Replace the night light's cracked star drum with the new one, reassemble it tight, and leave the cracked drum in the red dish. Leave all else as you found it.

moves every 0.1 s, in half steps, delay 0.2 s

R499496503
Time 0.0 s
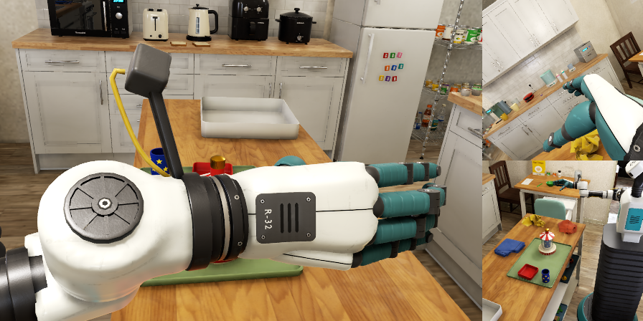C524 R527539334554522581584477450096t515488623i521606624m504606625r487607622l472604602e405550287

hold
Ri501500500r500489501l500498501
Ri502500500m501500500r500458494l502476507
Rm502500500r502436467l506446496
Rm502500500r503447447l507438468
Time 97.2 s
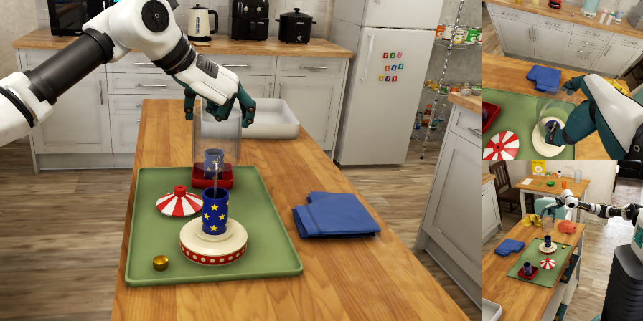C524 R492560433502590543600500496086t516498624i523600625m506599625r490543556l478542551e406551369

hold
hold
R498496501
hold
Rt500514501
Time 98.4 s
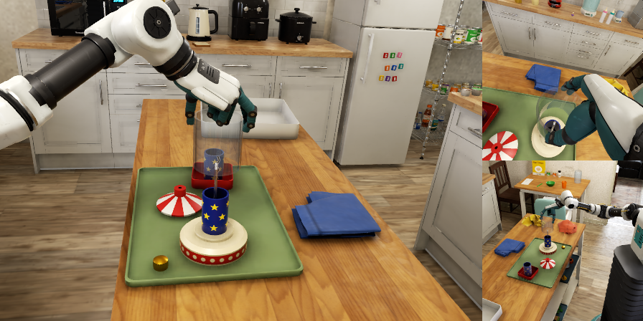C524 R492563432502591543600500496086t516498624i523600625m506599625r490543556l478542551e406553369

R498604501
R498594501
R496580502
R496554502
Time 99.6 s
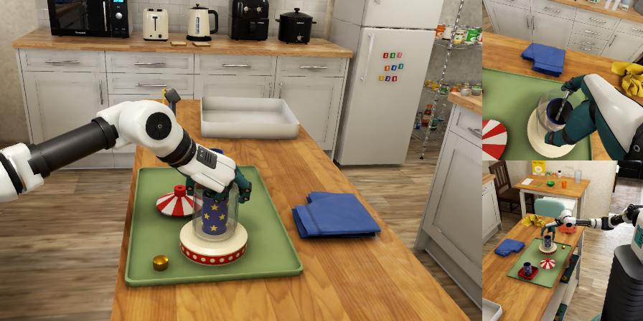C524 R492599433502591542600500496086t516498624i523599625m506599625r490543556l478542551e396570376

Rt501500500i499501500m500501500
R499494503t501498500i499503500m500503500
R498490501t501497500i500504500m500505500
R496478502t500490499i500506499m500507500r500499502l500499501
R496462502t499504501i501496500m500493500r500497510l501497509
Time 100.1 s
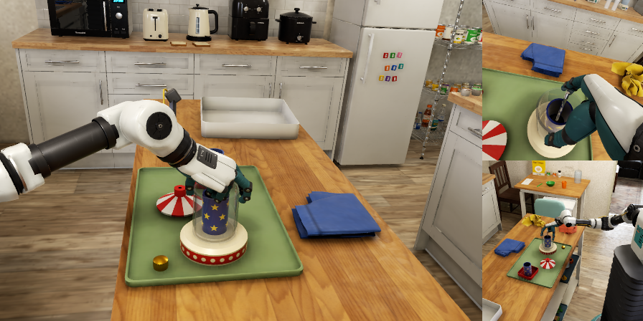C524 R493599433502591542600500495091t516495624i523601625m506600625r490543556l478542551e396570376

R494434507500498500500t499515501i500488501m500488500
R488412518498496501500t499516501i500487500
R473416544494490501500t500511500i500489500m500488500
R457436573491482499500t500510499i500490499m500488500
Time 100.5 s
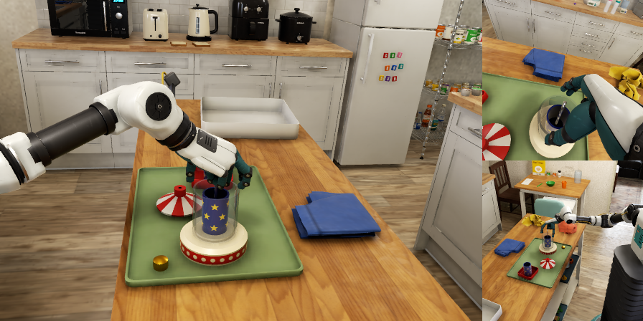C524 R492592433502591542600500496086t515496625i524598626m506597625r490540564l479539558e398567374

R448472592488478498500t500512500i500488500m500488500
R446504597487478499500t500512500i500488500m500488500
R447534594487478499500t500501500i500499500m500499500
R451556588488480498500t500504500i500498500m500498500r500500499l500500499
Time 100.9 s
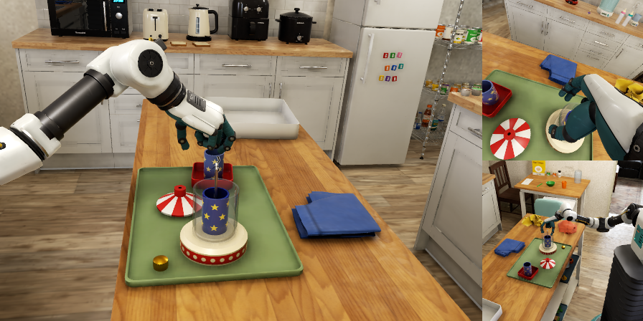C524 R483580448498593536600499509052t515514624i523582625m506581625r490540566l479539560e401571385

R457574573490482498500t500502500i500495500m500496500r500501500l500500499
R462588560493486499500i500495500m500495500l501500500
R472594542495490498500t500503500i500495500m500496500r500500501l500500501
R481590528496492500500t500504500i500499500l500500501
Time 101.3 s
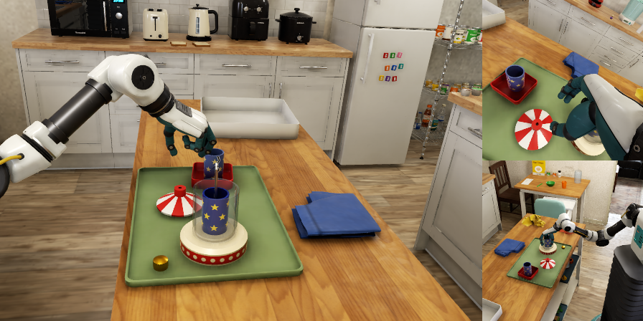C524 R474593466494596528597499523042t515518625i523576625m506576625r490540565l479539559e393583408

R488572514t500508499i500497500m500497499r500500498l500500498
R496544506t500502500i500499500m500498500r500500499l500500499
R497520503t500498500m500499500r500500501
Rm500501500r500500501l500500501
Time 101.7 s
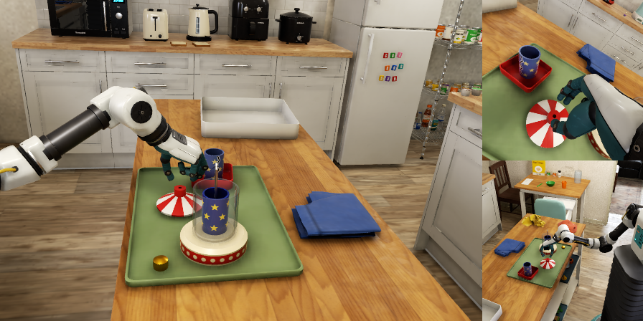C524 R471611471493597525596500527034t515524624i523573625m506572625r490540565l479539559e384589415

Rm500501500r500500501
R497496499t500499500
R497498499
R497508499
R497520499t500505500i500495500m500496500
